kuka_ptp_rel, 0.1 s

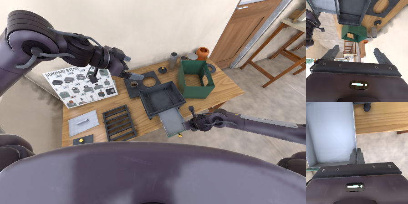R joints 55 67 -102 119 -33 -36 -84, 355 -212 89, 28 13 -95, 42 -91 0, 3. L joints 69 66 -48 131 -66 -2 -85, 471 102 464, 47 -57 -67, 82 56 10, 110. Torso joints 740. Base. Camera 121 3 775, 50 2 -86, 4 -100 0

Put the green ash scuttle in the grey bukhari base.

R: PTP_REL {A1 0.52, A2 -1.70, A3 0.81, A4 -1.54, A5 -1.52, A6 0.54, A7 1.10}
R: GRIP(0.0)
